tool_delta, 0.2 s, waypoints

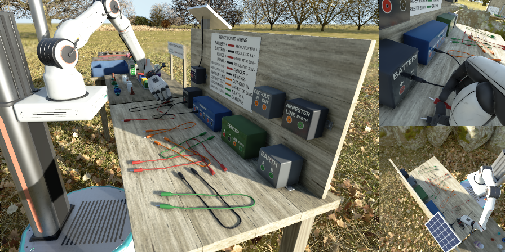R -118 463 1380, 41 91 7, 35 -9 -93, 0, tips 26 53 155, 26 78 157, 9 64 89, -15 61 80, -31 60 72. Base. Camera 495, 0 42 91, 100 0 0

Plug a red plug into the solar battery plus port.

R503500503496500506501t504525485i505477484m500500500r500500499l501500499 B500500500
